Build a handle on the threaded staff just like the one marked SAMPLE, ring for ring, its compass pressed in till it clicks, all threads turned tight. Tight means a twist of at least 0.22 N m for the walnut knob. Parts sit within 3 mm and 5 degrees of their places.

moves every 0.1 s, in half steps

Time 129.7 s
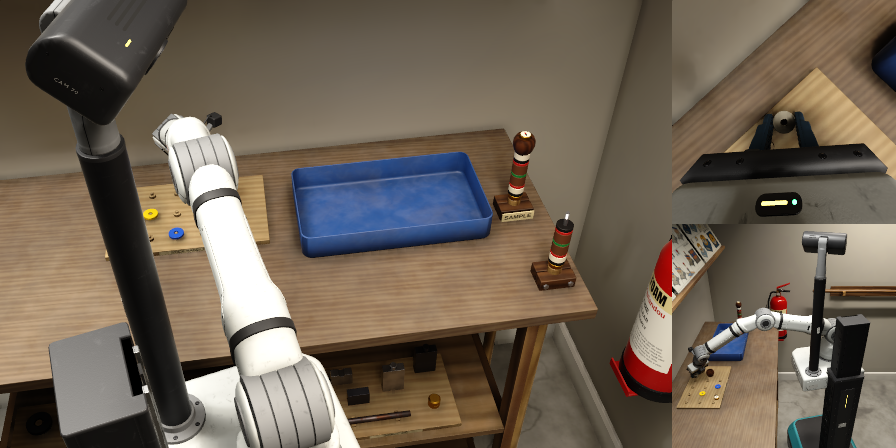C543 R429782588525587542586500448031e443690485

R500468500
R502442500500502502500
R506426497500506500500
R515414494500510500500
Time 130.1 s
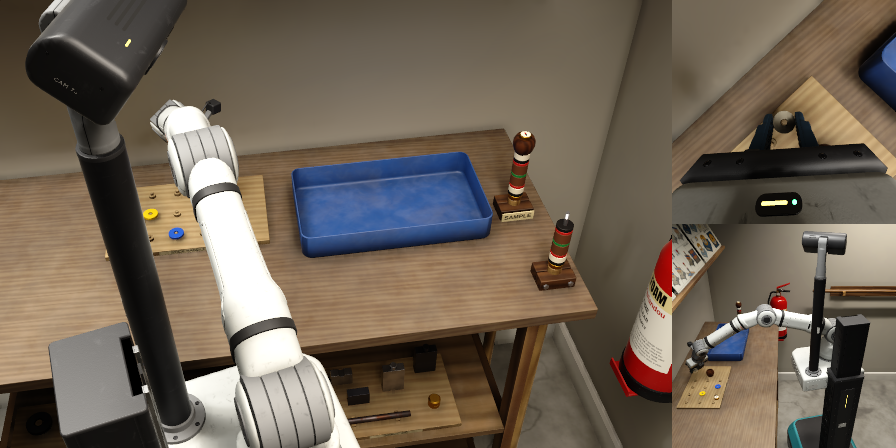C543 R430772588526587541585500447031e444683483

R528414486498512500500
R551422478498514500500
R570434471500516500500
R588456464500518500500
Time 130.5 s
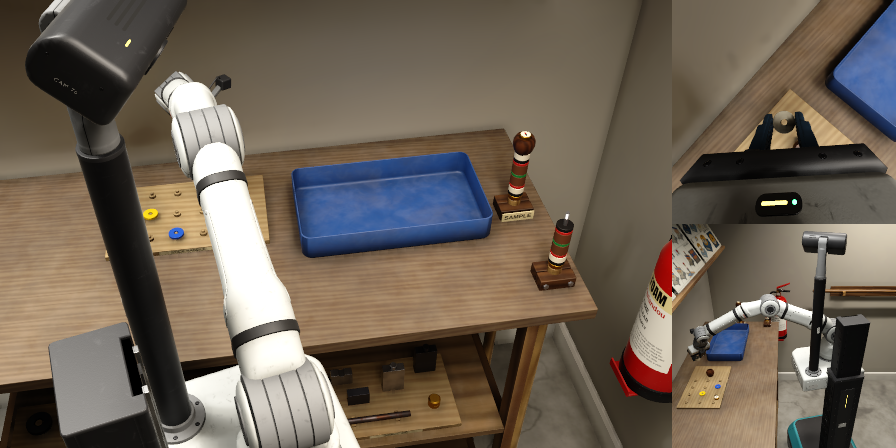C543 R439756583529587539579500439031e449670478

R597472459500518500500
R603484456498520500500
R603486456498520498500
R603486456500522498500
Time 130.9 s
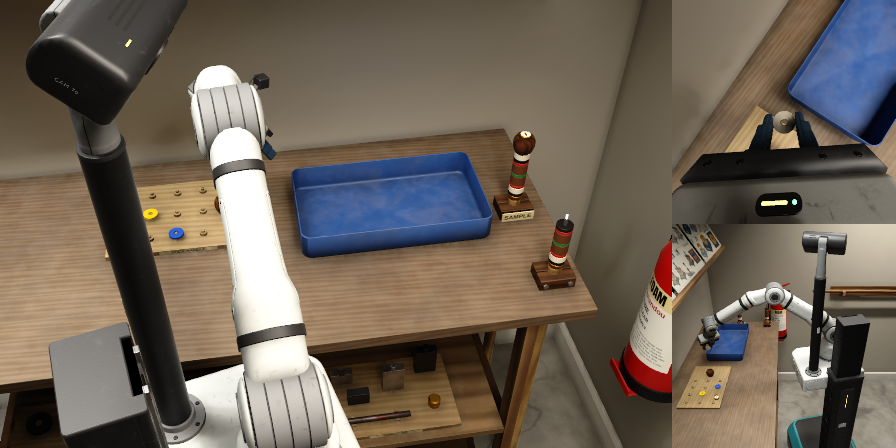C543 R457752576533588535571501430031e459658473

R603488456500522500500
R605488456500524500500
R605488456500524500500
R603488456500524500500
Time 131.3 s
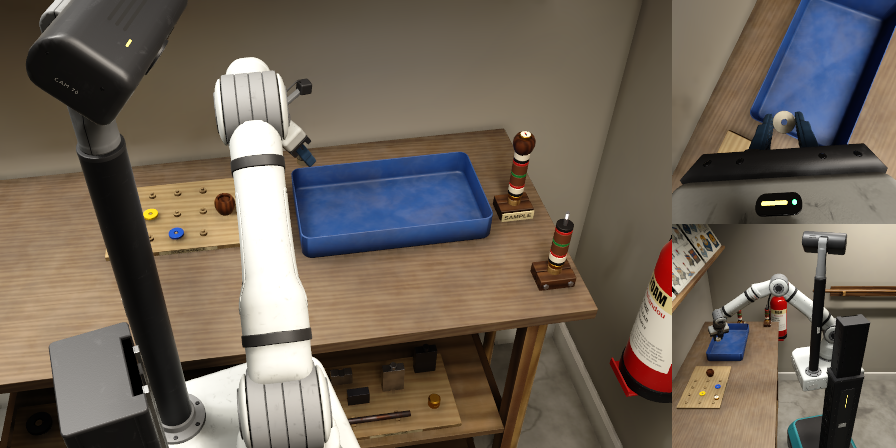C543 R482749565539588528557501418031e468651468

R603488456500524498500
R605488456498526498500
R603488456498526500500
R603488456500524500500
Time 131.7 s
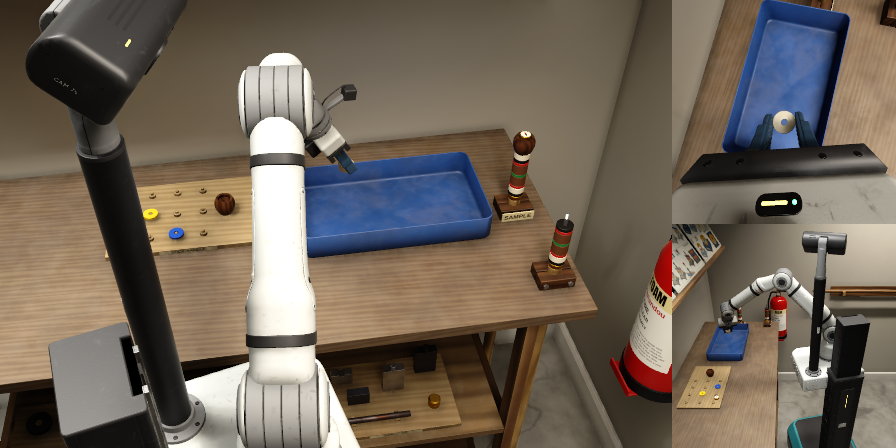C543 R503747556544588520542500409031e477646465

R603486456500524500500
R603488456500526498500
R603488456500526498500
R602488454500524500500
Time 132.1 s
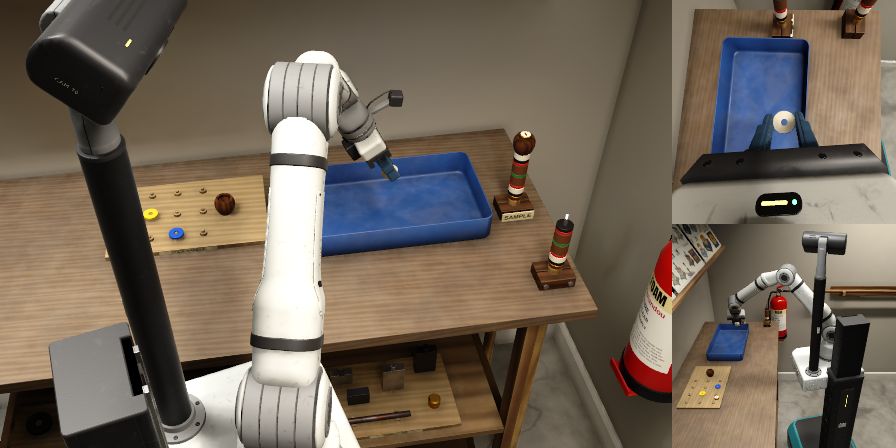C543 R524744547547587512525500403031e486643461

R602486454500524500500
R605486456500524500500
R603488458500524500500
R603488456500522500500
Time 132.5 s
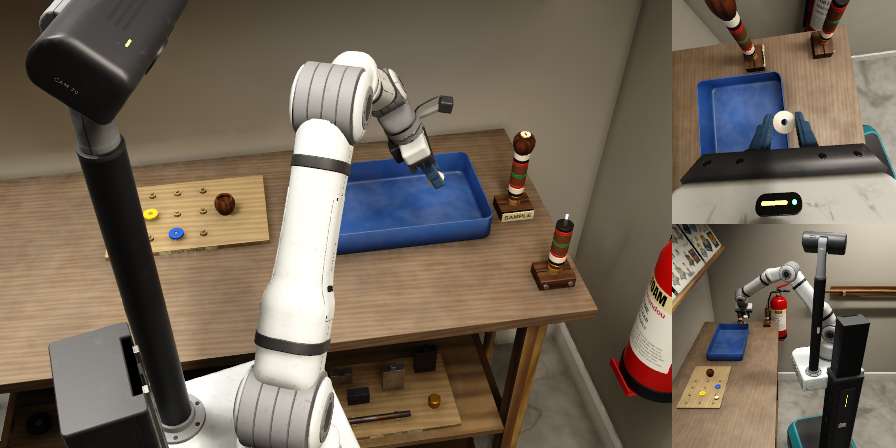C543 R546742537548588504508501400031e495642458

R602488454498522498500
R602486454498520498500
R603488456500520500500
R603488456500520500500
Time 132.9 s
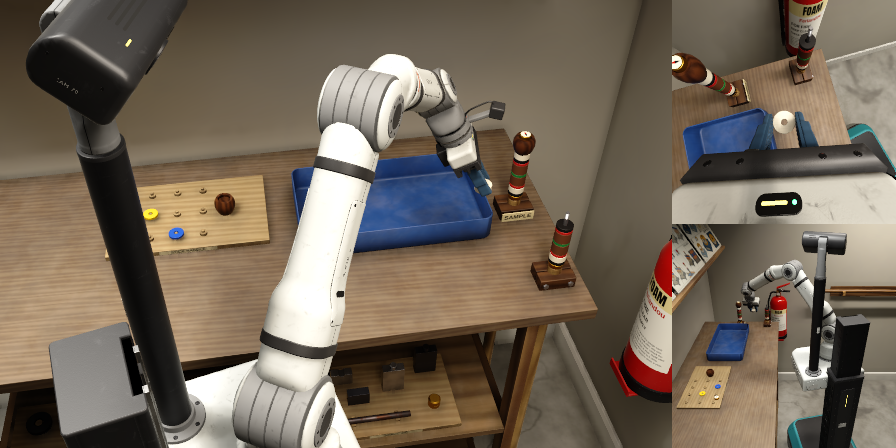C543 R567739528548588497493500400031e505643455

R603488456500518498500
R601488456500516498500
R601488456500516500500
R593490459500514500500
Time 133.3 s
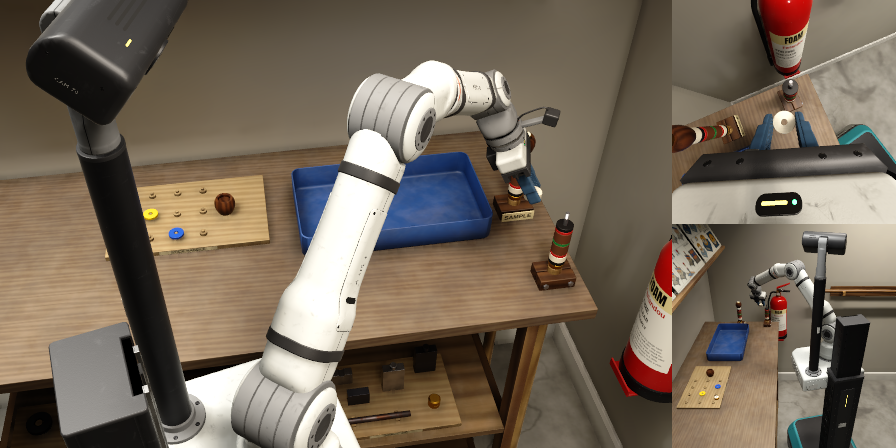C543 R589737519547588491480500402031e515646453

R582500465500510498500
R555508475
R530516487
R511512494500500500500
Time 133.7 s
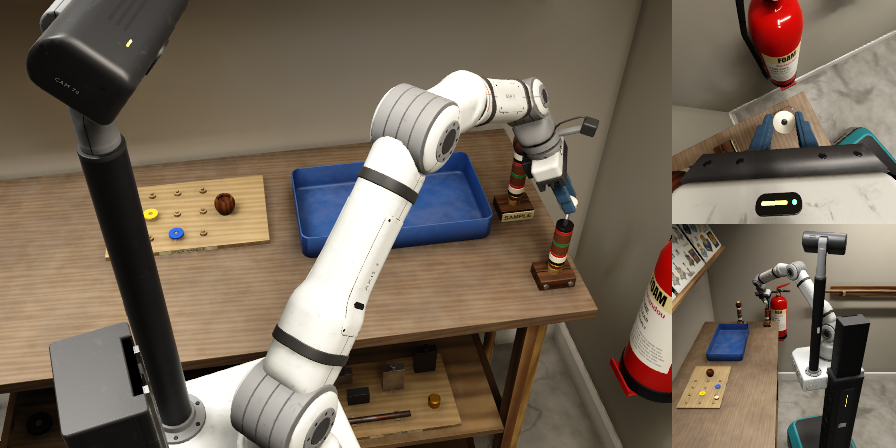C543 R601738513547588488476500403031e521649453

hold
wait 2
R500500500
hold
hold
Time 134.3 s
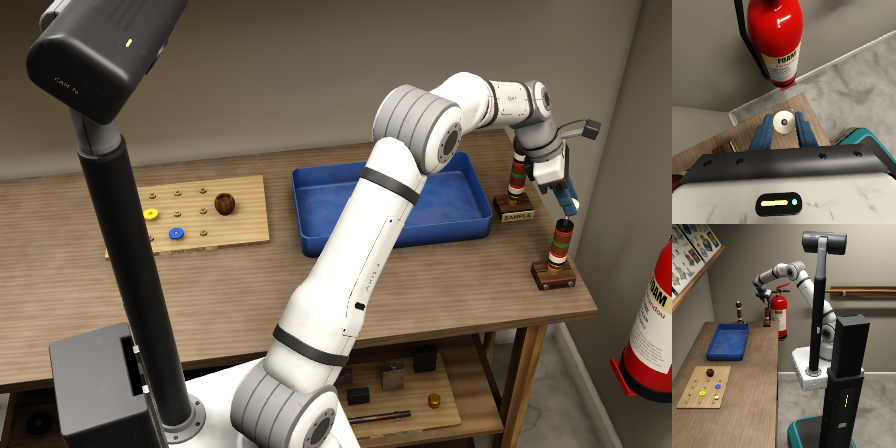C543 R602739513547588488476500403031e522650453

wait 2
R500506500
R500512500
R500518500
R500520500
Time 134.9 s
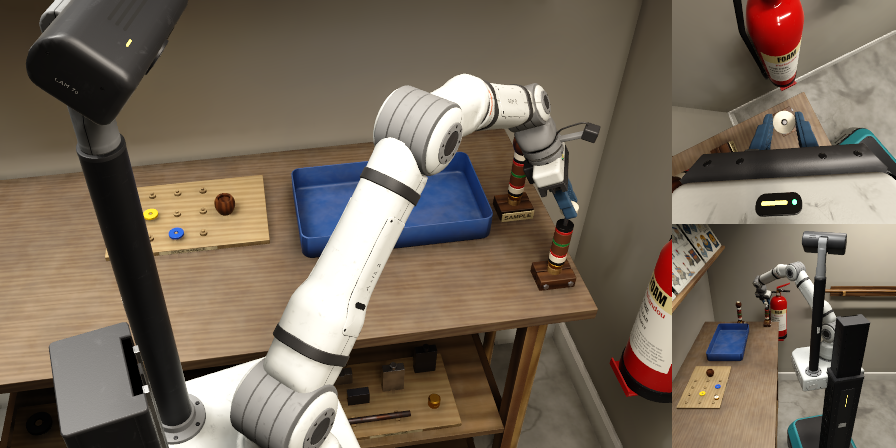C543 R602741513547588488476500403031e522650453

R500526500
R500528500500500498500
R500526500
R500520500
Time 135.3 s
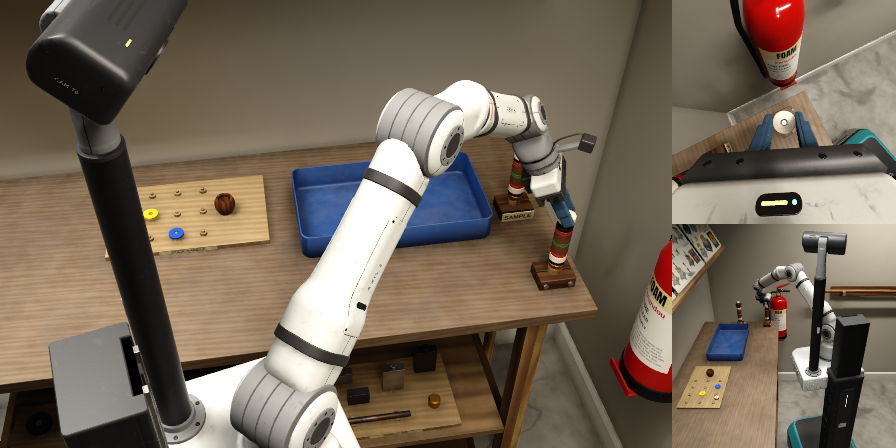C543 R602747513548587488476500403031e523652455

hold
R500504500
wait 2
R500500500500500500511
hold
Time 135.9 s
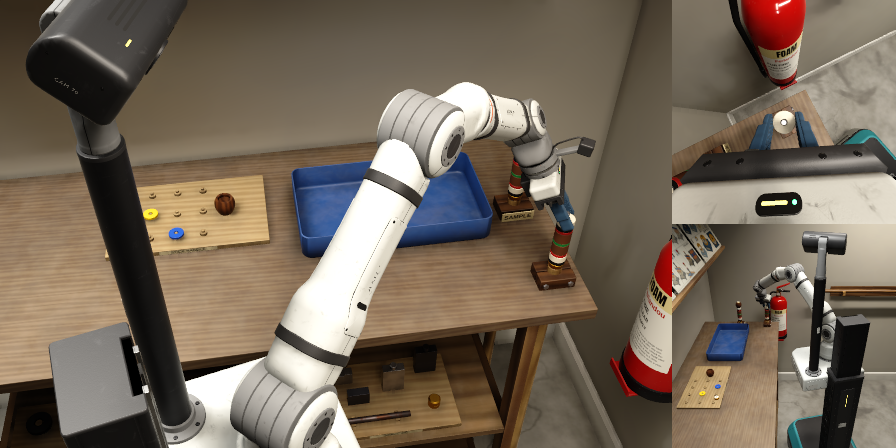C543 R602748513547587488476500403031e523653455

hold
hold
hold
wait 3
R484496502500500500513
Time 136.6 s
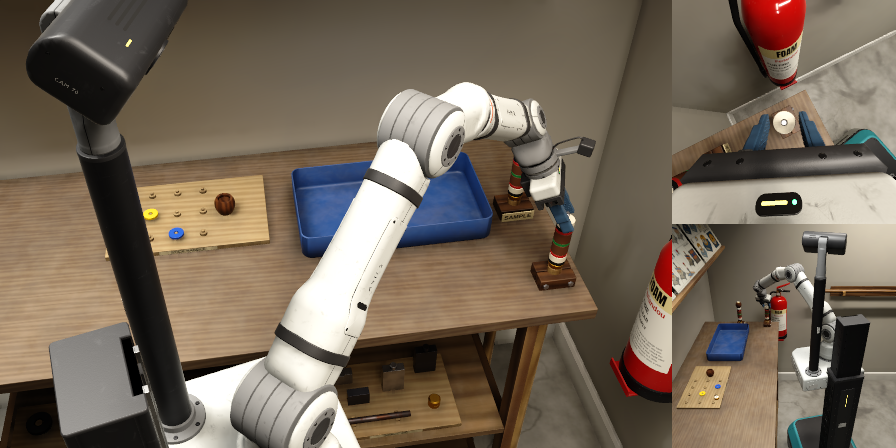C543 R602748513547587488476500403042e523653455

R467494507
R440488515
R420486520502500502500
R401490527503500504500
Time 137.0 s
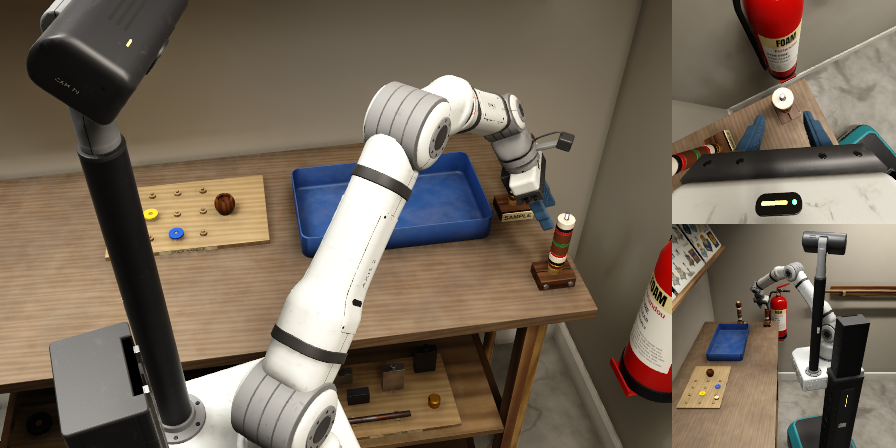C543 R591746516547587489476501403055e517649455

R393498530501500506500
R390506533501498508500
R390510535502498510500
R390510533502498512500
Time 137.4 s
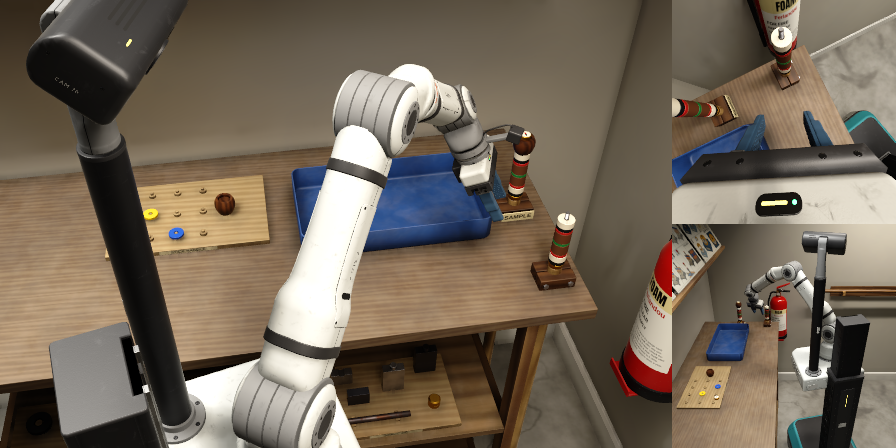C543 R568747523543590490477501403055e507646457

R388512535502498512500
R390512535502498512500
R390512535502498512500
R390512535504498512500
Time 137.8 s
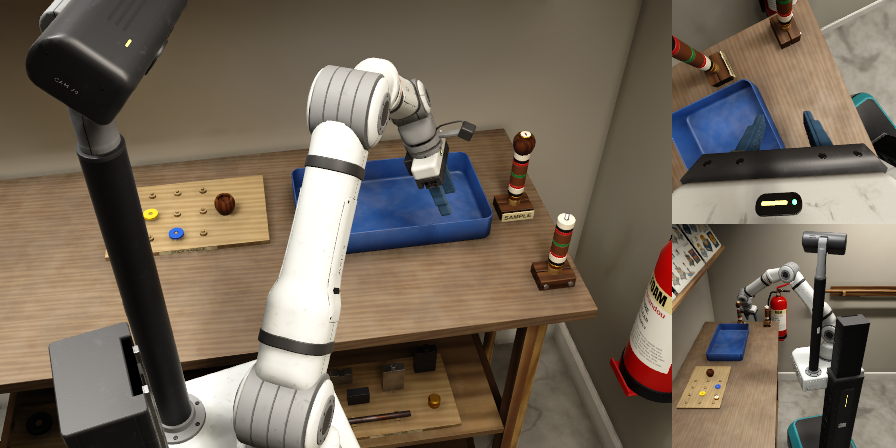C543 R545749530536593492478500402055e499645460

R390512535504498512500
R390510535502498512500
R390512535502498514500
R390514535502498514500
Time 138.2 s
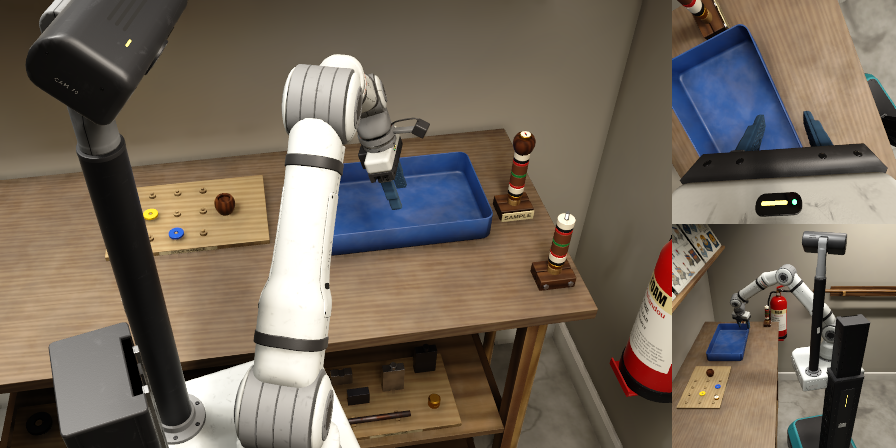C543 R522752538529596494480500402055e490646463

R392512533502498514500
R390512535502498514500
R390512535504498514500
R390512535502498512500
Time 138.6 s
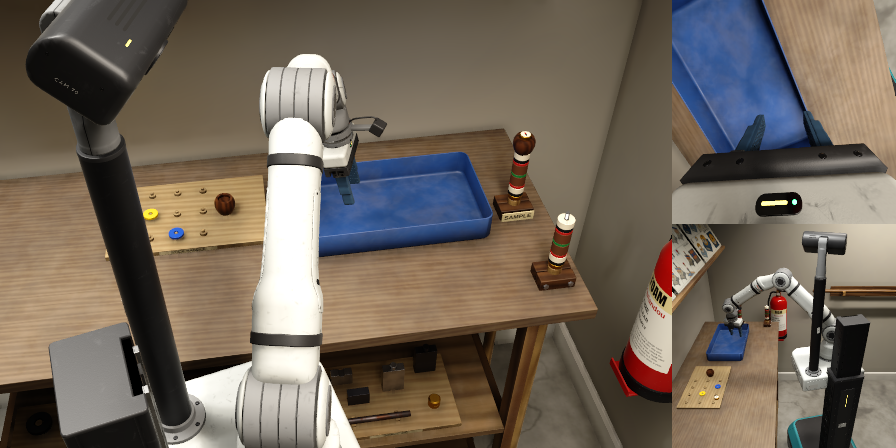C543 R499755545520598496481500402055e482649467

R390510533502498512500
R390512535502498512500
R392512535502498512500
R392512535502498512500
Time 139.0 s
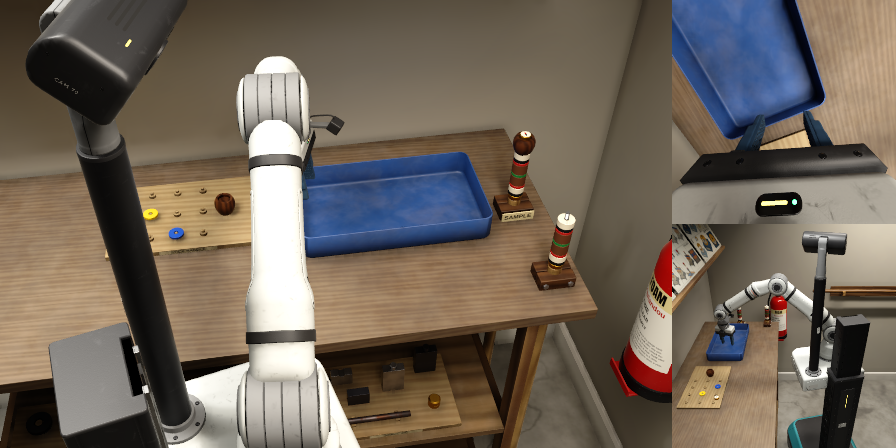C543 R477757552512599497482500402055e473654472

R390512533504498512500
R390512533504498512500
R390512535502498510500
R392514535502498510500
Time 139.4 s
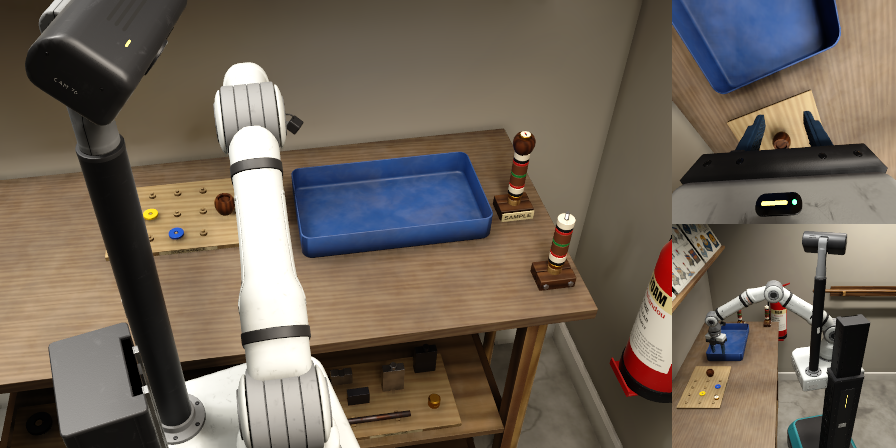C543 R454759559505600499483500401055e464661476

R396518532501500508500
R413534527501500506500
R434550520501500506500
R464552514
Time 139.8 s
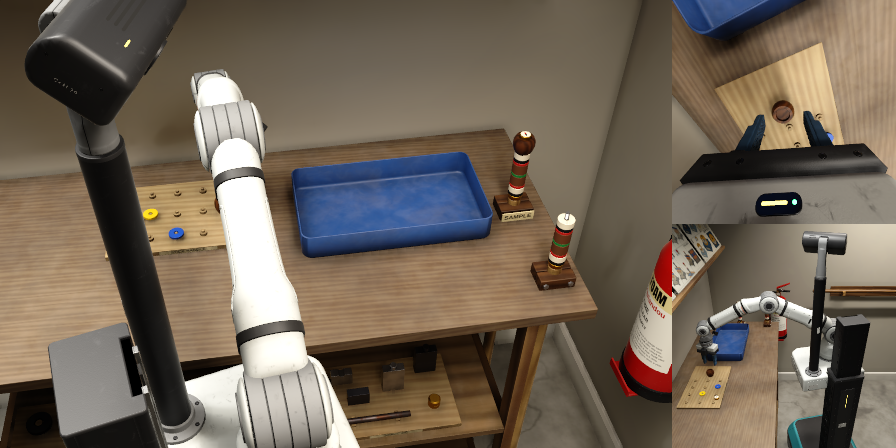C543 R435766565501600499484499401055e455673482

R486540504
R498522500
hold
hold
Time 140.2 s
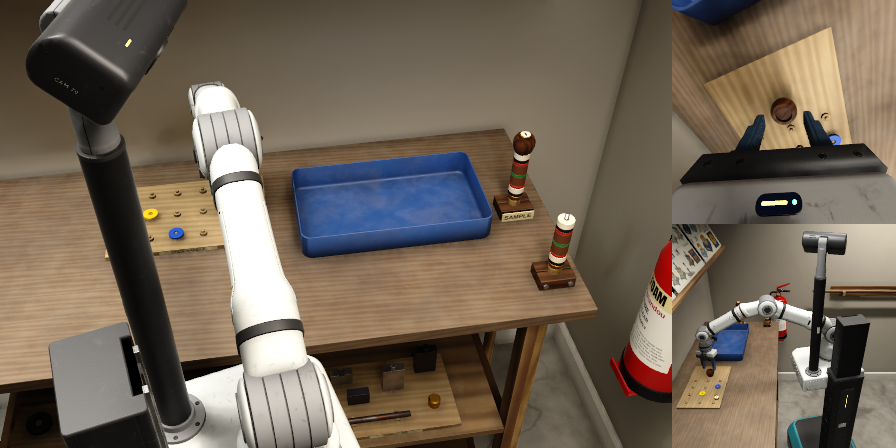C543 R433772566500600500484500401055e454676483

hold
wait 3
R500512500
R500524500500498500500
R500534500
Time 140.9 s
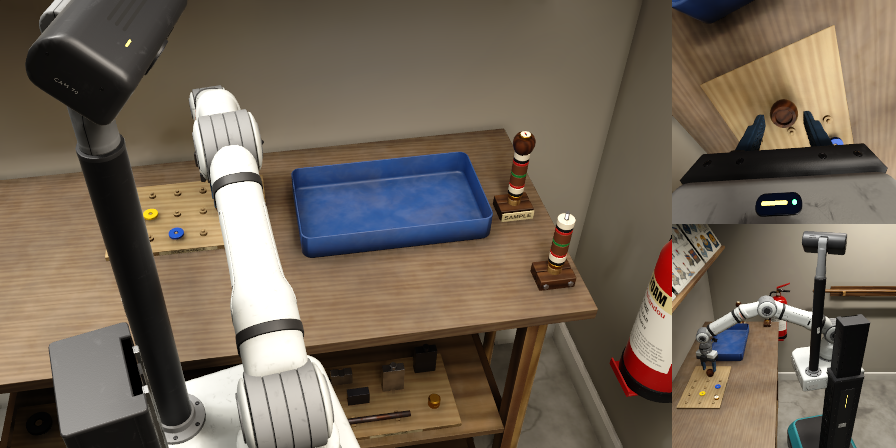C543 R434775566500600500484500401055e454677483

R500532500
R500528500
R500524500
R500516500
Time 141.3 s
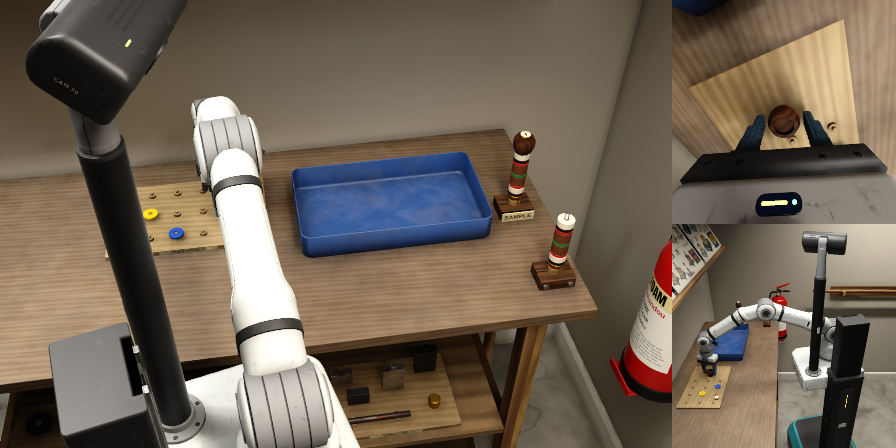C543 R434781566500600500484500401055e454681485

hold
R500498500
R500498500500500500460
R500498500500500500460
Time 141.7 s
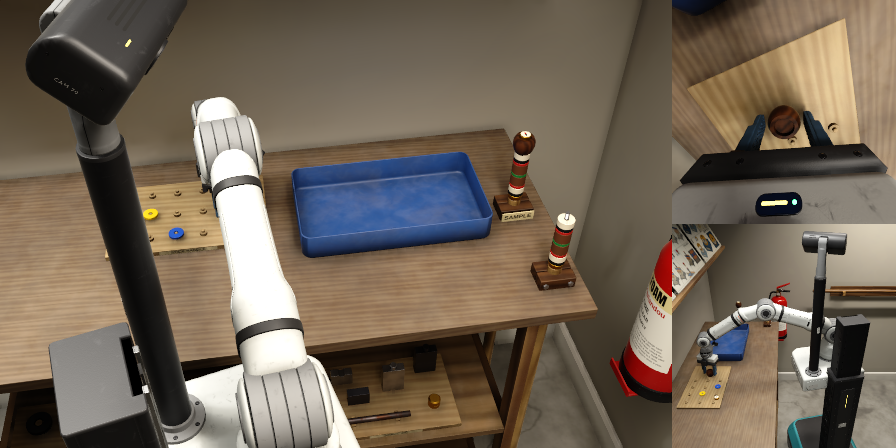C543 R433781566500600500484500401055e454681485

R500500500500500500460
R500500500500500500460
R500500500500500500460
R500500500500500500490
R500500500500500500490
R500500500500500500490
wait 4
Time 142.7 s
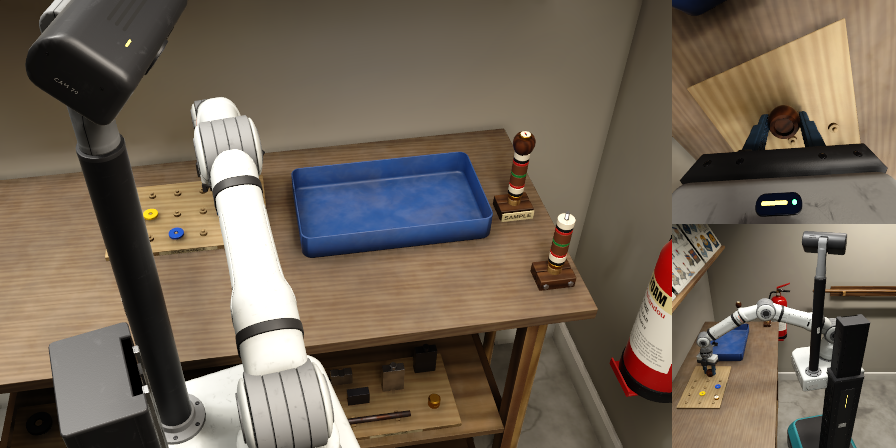C543 R433781566500600500484500401043e454681485

R500484500
R500466500
R502440498
R505424495500498500500
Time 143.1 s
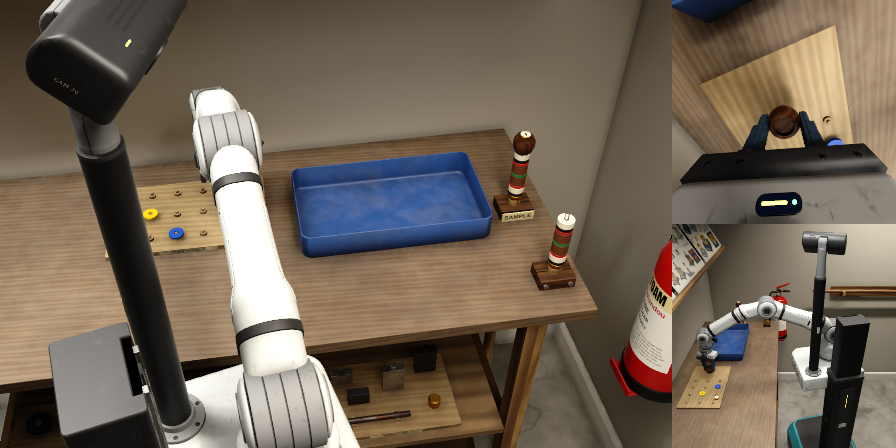C543 R434775566500600500484500401043e454677483

R519410493500494500500
R535410489500492500500
R558422481500490500500
R577438474500490500500
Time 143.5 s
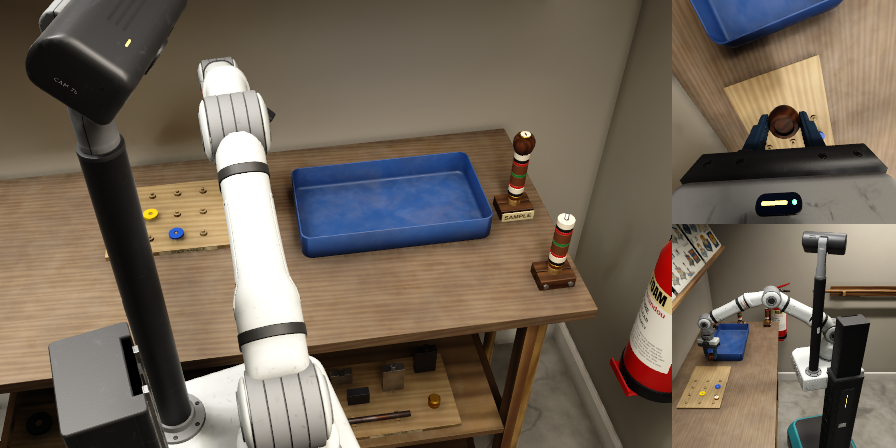C543 R442755563500600500491500400043e459665478

R594460467500490498500
R604474466500488498500
R608484463498486500500
R610488463498486500500
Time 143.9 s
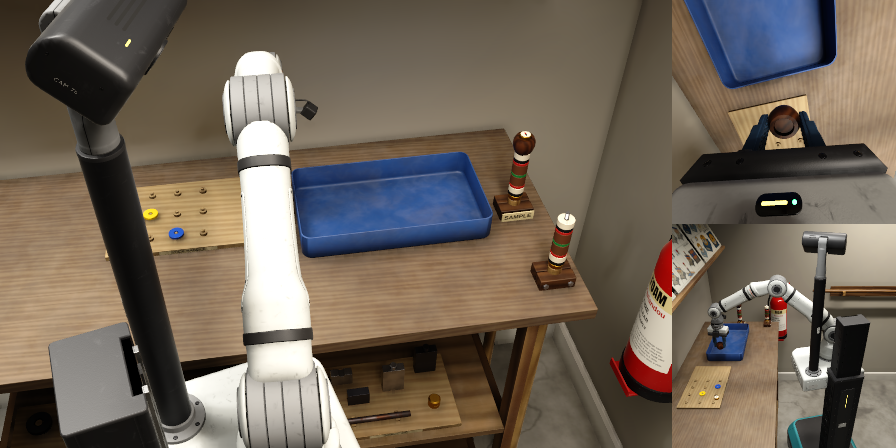C543 R464750555499600500500500400043e469654471

R610488463500486500500
R608488463500486498500
R608488463500486498500
R608488463500486498500
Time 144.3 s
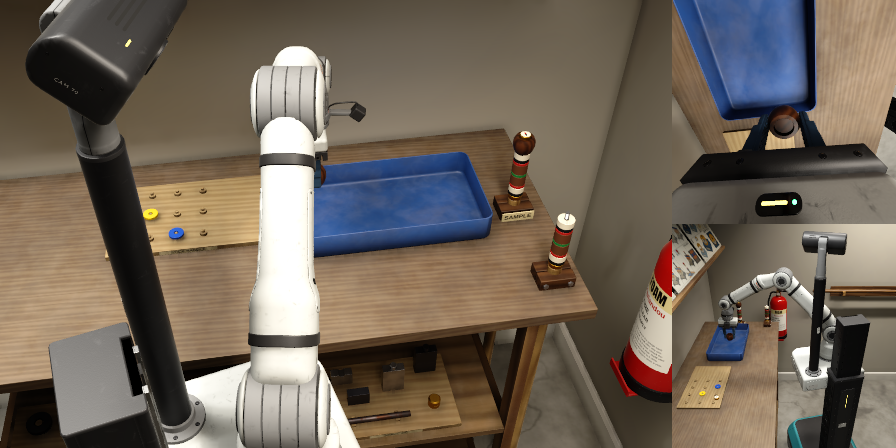C543 R487748548500600500510500400043e480647466

R610488463500486500500
R610488463500484500500
R610488463500484500500
R608488463500486498500
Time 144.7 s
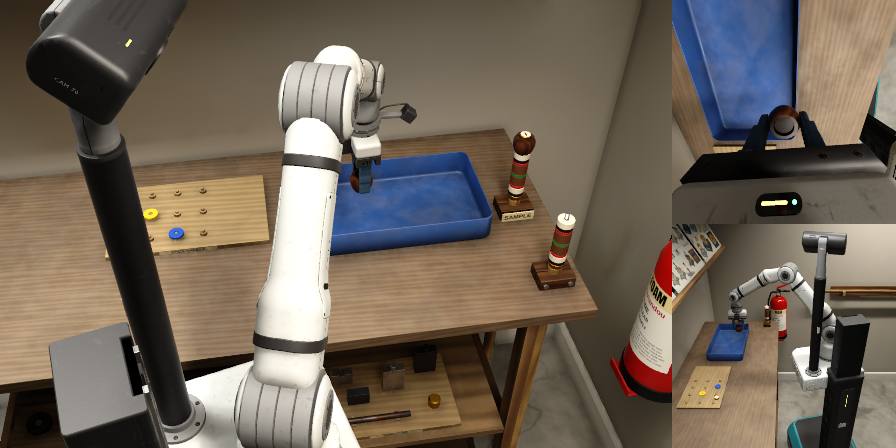C543 R509745540499600501521501402043e490643460

R610488463500486498500
R610486465500484498500
R610488463500484500500
R608488463500486500500
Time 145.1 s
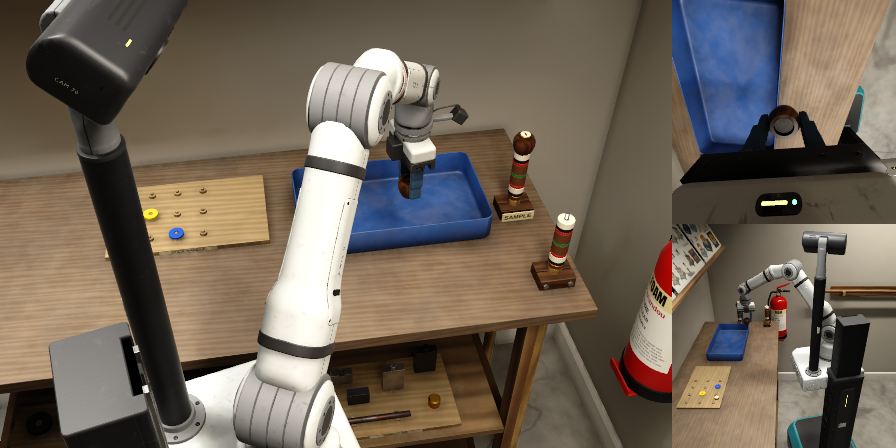C543 R532743532499600501532501405043e500642455

R608488463500486500500
R608488463498486498500
R610490463500486498500
R610488463500488498500
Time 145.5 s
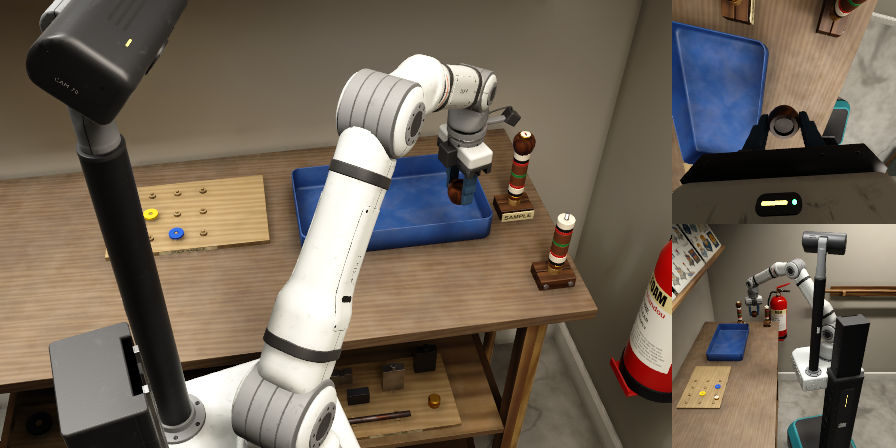C543 R555741525500600500541501409043e510643452

R608486463500488500500
R608488463500488500500
R608490463500490500500
R608488463500490498500
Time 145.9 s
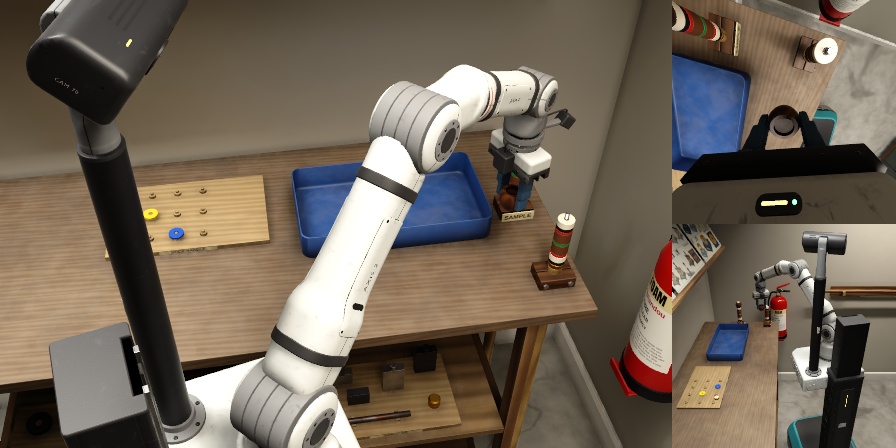C543 R577738517499600500548501412043e521646450

R600488466500492498500
R589490470500494500500
R565492478
R544494485
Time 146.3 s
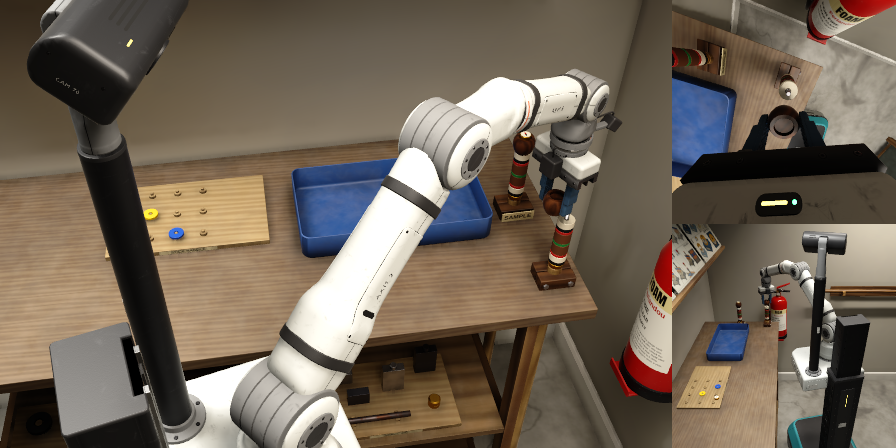C543 R594737511499600500551501414043e530652448

R521496493500500498500
hold
hold
hold
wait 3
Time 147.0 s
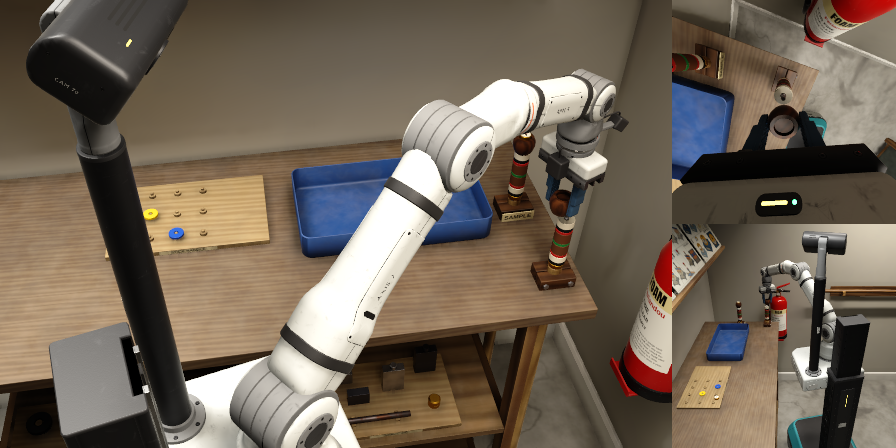C543 R596736511500600500551500414043e531653448

R511502506
R520506511
R524512512
R518516511
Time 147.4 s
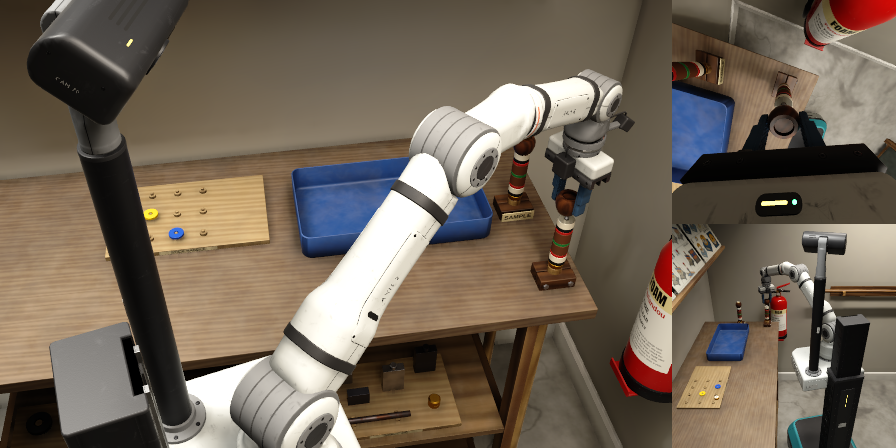C543 R599738513499600500551500414043e534656450

R509518507
R502518502
R500516500
R500514500
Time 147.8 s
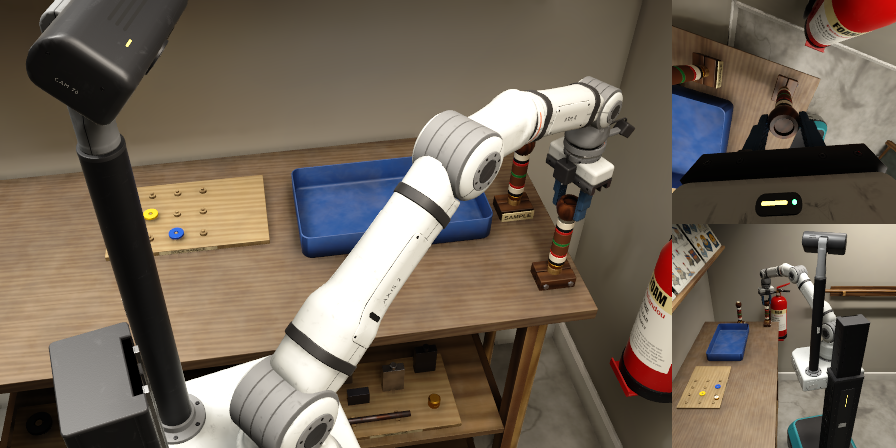C543 R600741513500600500551500414043e535659451

R500510500
hold
hold
R498504500500546500500
R498504500500592500500
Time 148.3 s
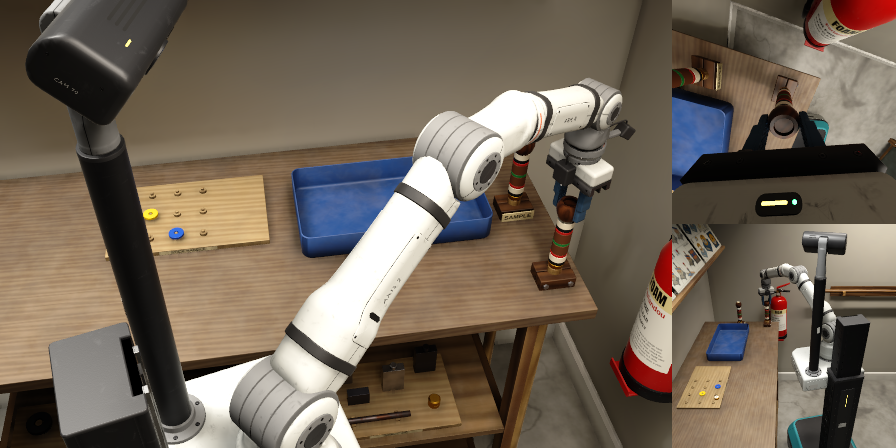C543 R600742513500600500542500409043e535659451

R500504500500614500500
R500504500500616500500
R500504500500618500500
R500502498500618500500
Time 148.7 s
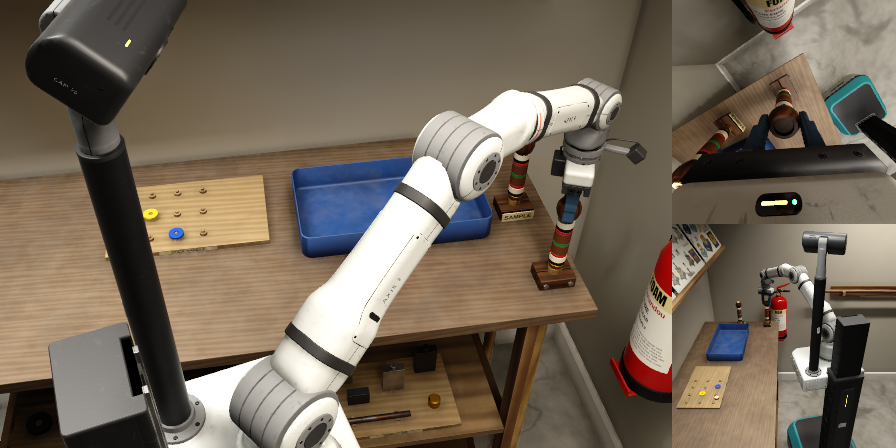C543 R600742514500600500462500408043e535659451

R500502498500618500500
R500502498500616502500
R498502498500616502500
R498502498500618500500
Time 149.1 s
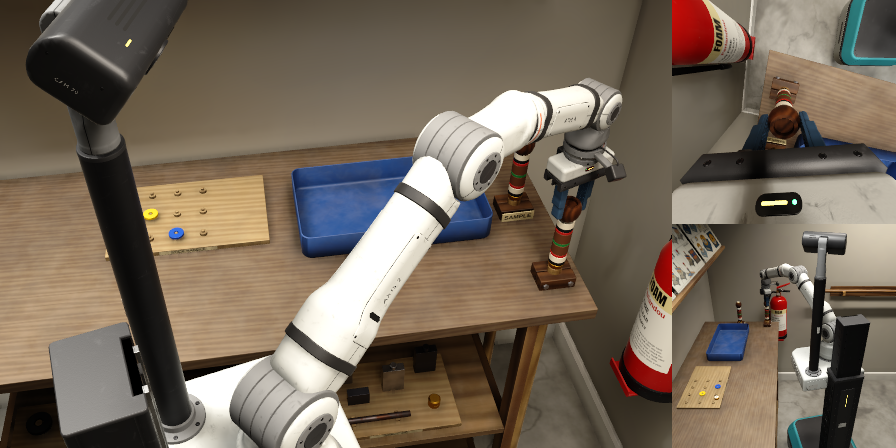C543 R600742514500600500406500466043e535659451

R498502498500618500500
R498502498500618500500
R498502498500618502500
R498502498500616502500
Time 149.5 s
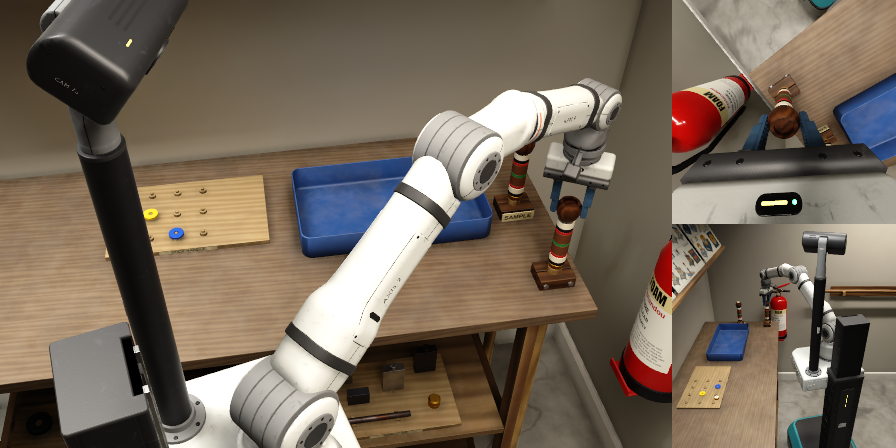C543 R601742514500600500412500547043e535659451

R498502498500616502500
R498502498500618502500
R498502498500618502500
R498502498500618502500
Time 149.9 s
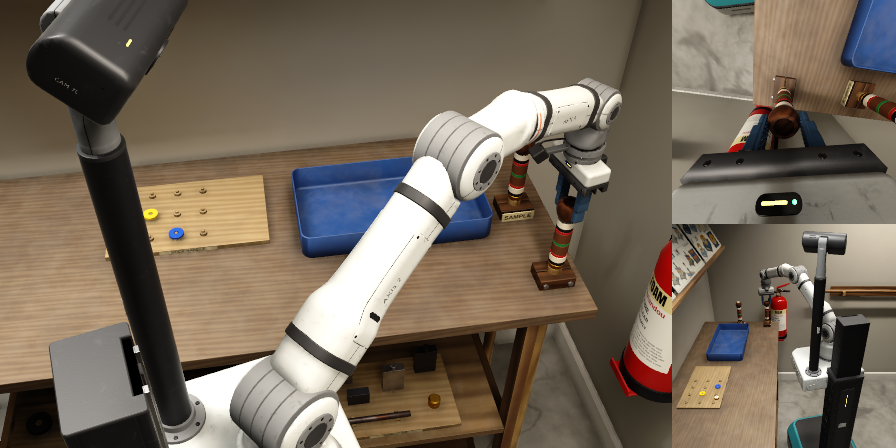C543 R601742514500600500475500597043e535659451

R498502498500616502500
R498502498500616502500
R498502498500618500500
R498502500500618500500
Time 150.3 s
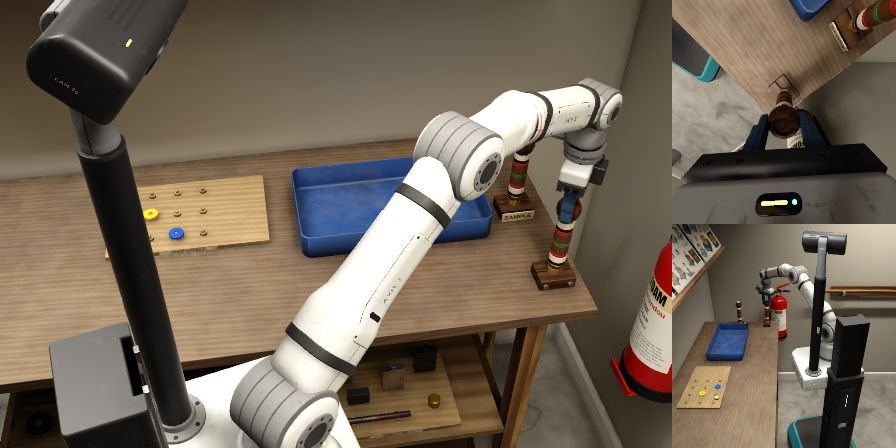C543 R601742513500600500555500584043e536659451

R498502500500616500500
R498502500500616500500
R498502500500616500500
R498502500502618500500
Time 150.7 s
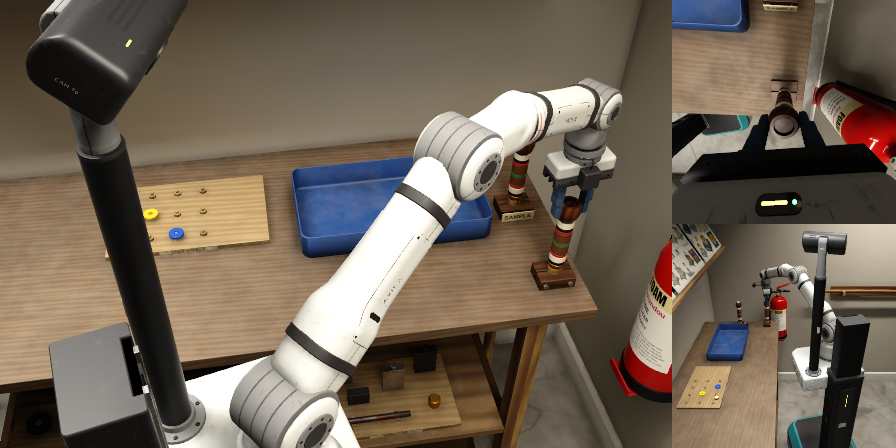C543 R600743513500600500599500516043e536660451

R498502500500618500500
R498502500500608500500
R498500500500568500500
R498500500500528500500
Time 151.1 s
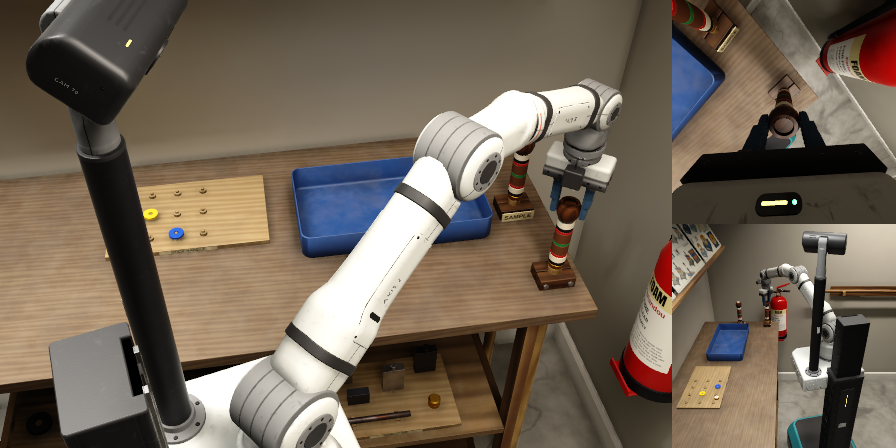C543 R600743513500600500585500448043e536659451

hold
hold
R498502500500500500510
hold
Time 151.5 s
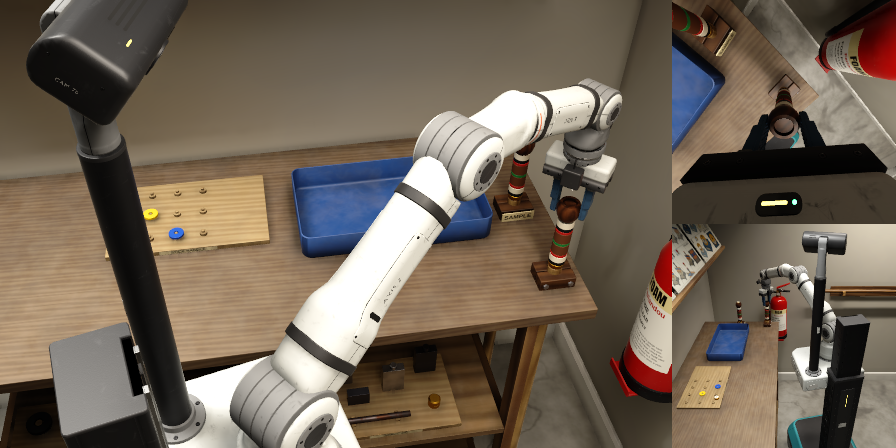C543 R600743513500600500584500445045e536659451

hold
hold
R502498500500492500500
R500498500500452500500
